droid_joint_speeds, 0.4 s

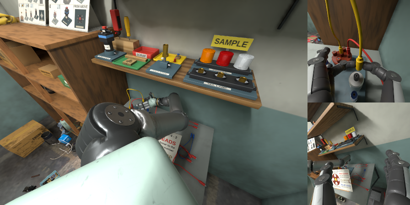R joints -16 51 52 142 -53 29 -165, 408 -222 576, 51 86 -7, 80 -50 -34, 126, tips 0 -75 145, 23 74 147, 0 74 147, -23 74 147. L joints 53 6 84 53 58 34 76, 346 737 161, -58 74 -34, 79 61 -2, 9, tips 0 15 128, 23 -77 146, 0 -11 130, -23 -76 145. Torso joints 939. Base. Head 61 43. Camera 94 73 811, 35 64 -68, 88 -48 0

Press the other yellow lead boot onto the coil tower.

[0.00, 0.00, 0.00, 0.00, 0.00, 0.00, 0.00, 0.00, 0.000, 0.000, 0.000, 0.000, 0.000, 0.000, 0.000, 0.000, 0.000, 0.000, 0.000, 0.000, -0.06, 0.11, 0.16, -0.32, -0.10, 0.25, 0.16, 1.00, 0.000, 0.000, 0.000, 0.000, 0.000, 0.000, 0.000, 0.000, 0.000, 0.000, 0.000, 0.000, 0.000, 0.000, 0.000, 0.000, 0.00, 0.00]
